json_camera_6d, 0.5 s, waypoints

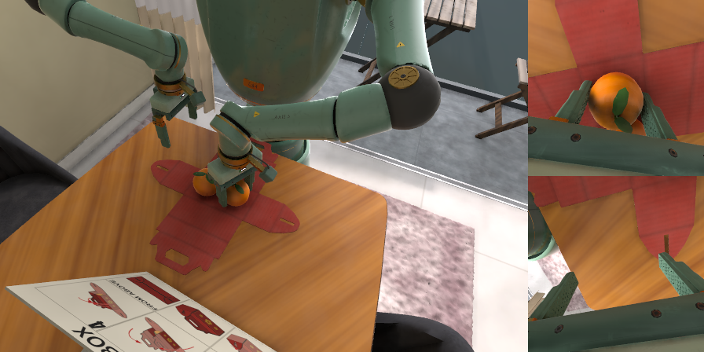R -214 -122 831, -5 64 77, -42 68 -60, 110. L -66 40 763, -6 64 77, -76 47 -45, 63. Camera 1386, 6 -64 -77
{"right": {"position": [-0.214, -0.122, 0.831], "rotation": [0.905, 0.357, -0.233, -0.422, 0.683, -0.596], "gripper": 0.110}, "left": {"position": [-0.066, 0.040, 0.763], "rotation": [0.642, 0.613, -0.460, -0.765, 0.466, -0.445], "gripper": 0.063}}

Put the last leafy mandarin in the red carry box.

{"right": {"position": [-0.214, -0.122, 0.831], "rotation": [0.905, 0.356, -0.232, -0.422, 0.683, -0.597], "gripper": 0.110}, "left": {"position": [-0.066, 0.045, 0.769], "rotation": [0.641, 0.613, -0.462, -0.765, 0.465, -0.446], "gripper": 0.082}}
